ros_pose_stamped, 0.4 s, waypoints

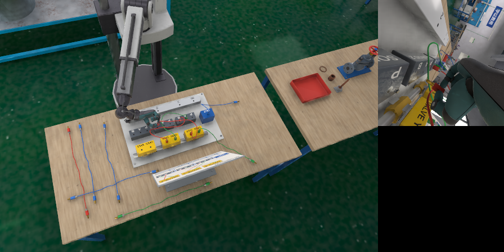R 708 -82 919, 80 50 -35, -55 84 -6, 0, tips 20 35 105, 19 58 103, 7 32 72, -8 29 65, -17 31 58. Base. Camera 1343 -264 2276, -38 23 -90, 36 93 9
pose: {position: {x: 0.7082, y: -0.0820, z: 0.9189}, orientation: {x: -0.250, y: 0.781, z: 0.140, w: 0.555}}
gripper: {position: 0.0000}
thumb: {thumb_x: 0.0198, thumb_y: 0.0354, thumb_z: 0.1045}
index: {index_x: 0.0194, index_y: 0.0577, index_z: 0.1035}
middle: {middle_x: 0.0071, middle_y: 0.0323, middle_z: 0.0715}
ring: {ring_x: -0.0078, ring_y: 0.0292, ring_z: 0.0651}
little: {little_x: -0.0170, little_y: 0.0305, little_z: 0.0575}
base: {forward: 0.0000, left: 0.0000, turn_left: 0.000}

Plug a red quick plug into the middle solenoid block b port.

pose: {position: {x: 0.7097, y: -0.0822, z: 0.9085}, orientation: {x: -0.257, y: 0.779, z: 0.130, w: 0.557}}
thumb: {thumb_x: 0.0200, thumb_y: 0.0376, thumb_z: 0.1019}
index: {index_x: 0.0199, index_y: 0.0543, index_z: 0.1020}
middle: {middle_x: 0.0071, middle_y: 0.0323, middle_z: 0.0717}
ring: {ring_x: -0.0081, ring_y: 0.0294, ring_z: 0.0640}
little: {little_x: -0.0165, little_y: 0.0307, little_z: 0.0577}
base: {forward: -0.0001, left: 0.0001, turn_left: 0.000}
